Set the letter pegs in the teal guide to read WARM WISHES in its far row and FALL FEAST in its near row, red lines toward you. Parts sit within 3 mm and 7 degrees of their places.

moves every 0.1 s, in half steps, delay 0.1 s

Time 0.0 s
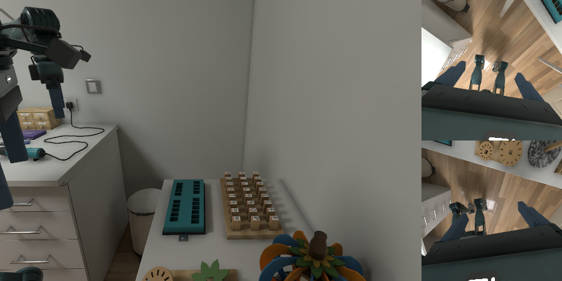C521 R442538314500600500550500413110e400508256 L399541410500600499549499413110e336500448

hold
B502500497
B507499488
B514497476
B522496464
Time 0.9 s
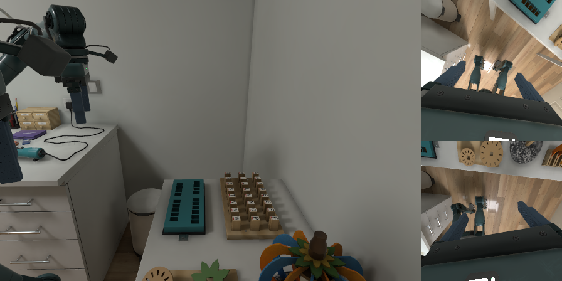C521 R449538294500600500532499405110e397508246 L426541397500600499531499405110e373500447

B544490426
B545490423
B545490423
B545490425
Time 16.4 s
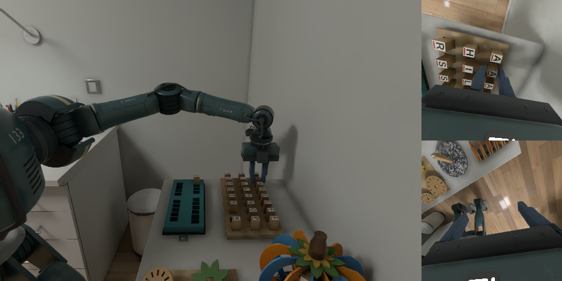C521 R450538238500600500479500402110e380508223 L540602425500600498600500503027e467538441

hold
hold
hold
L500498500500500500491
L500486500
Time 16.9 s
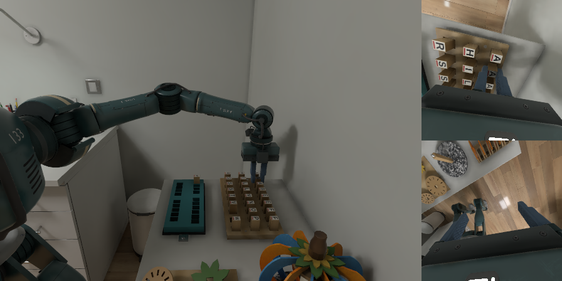C521 R450538238500600500479500402110e380508223 L540602425500600498600500503019e467538441

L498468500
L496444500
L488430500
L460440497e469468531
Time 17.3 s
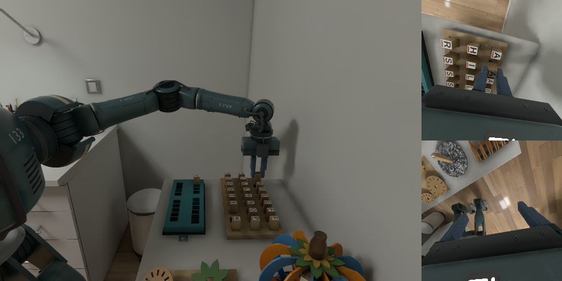C521 R450538238500600500479500402110e380508223 L538591424500600498600500503020e466534442

L430462495502498500500e450474554
L408484495e437488568
L398496494
L394500492498498502500
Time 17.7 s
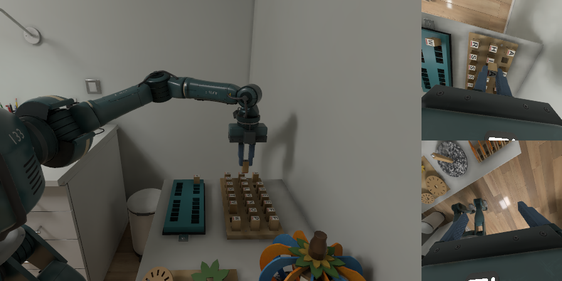C521 R450538238500600500479500402110e380508223 L523586423501600499600499504019e453531456

L392500492
L396502492
L404506494
L424516495
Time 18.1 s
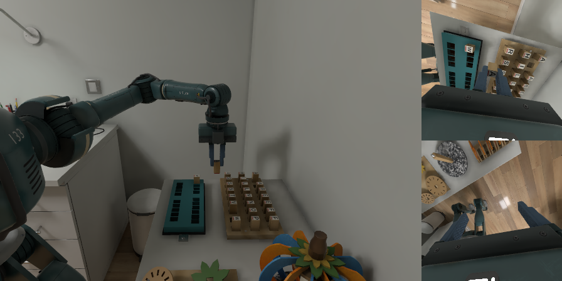C521 R450538238500600500479500402110e380508223 L498587421500600498600500504019e439537467

L444526496
L466534501
L482538503
L494532504
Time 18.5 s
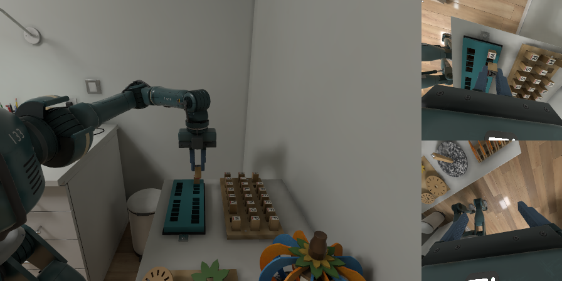C521 R450538238500600500479500402110e380508223 L490592420500600498600500504019e434543470

L498524504
L500514502
hold
L500500500
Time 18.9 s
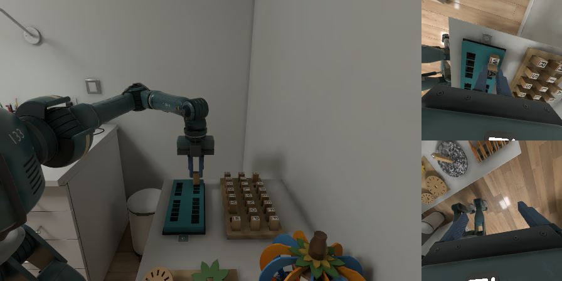C521 R450538238500600500479500402110e380508223 L489597421499600498600501504019e433544471

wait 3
L500502500
L500504500498500500500
L500508500
L500510500
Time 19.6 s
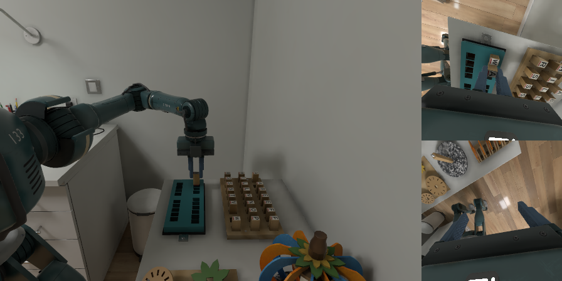C521 R450538238500600500479500402110e380508223 L489597421500600497600500504019e433544471

L498512500
L498512500
L500512500
L498514502
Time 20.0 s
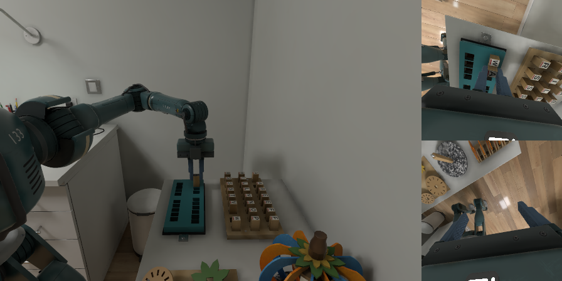C521 R450538238500600500479500402110e380508223 L489600420500600497600500504019e433545471

L498512502
L498512502
L498512502
hold
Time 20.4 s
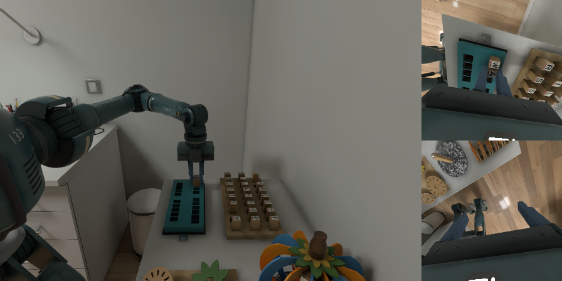C521 R450538238500600500479500402110e380508223 L489602420500600497600500504019e433545471

hold
L500500500500500500500
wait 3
L500500500500500500510
hold
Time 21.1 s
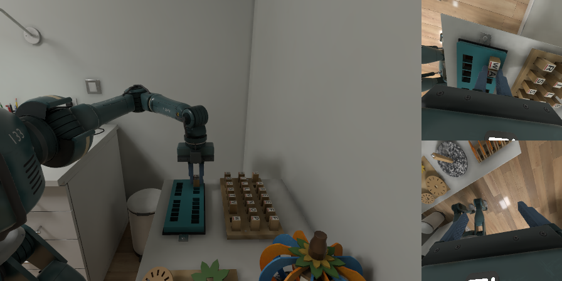C521 R450538238500600500479500402110e380508223 L489602420500600497600500504020e433545471

hold
hold
L500500500500500500503
L500490502
